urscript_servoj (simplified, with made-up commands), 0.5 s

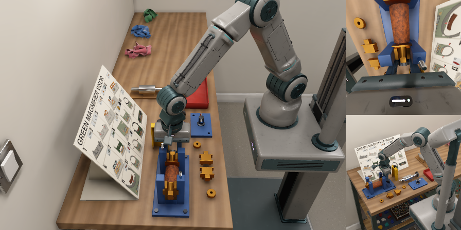R joints -29 27 2 108 -2 45 -58, 473 248 952, 0 0 -100, 100 1 0, 31. Torso joints 526. Base. Camera 431 913 1684, 4 -76 -65, -100 -4 -2
servoj([-0.5074, 0.4750, 0.0406, 1.8835, -0.0267, 0.7801, -1.0162])
rq_move(184)
set_torso([0.526])
set_base([0.000, 0.000, 0.0000])

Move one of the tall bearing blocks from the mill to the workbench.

servoj([-0.5068, 0.4662, 0.0412, 1.8800, -0.0264, 0.7923, -1.0166])
rq_move(255)
set_base([0.000, 0.000, 0.0001])
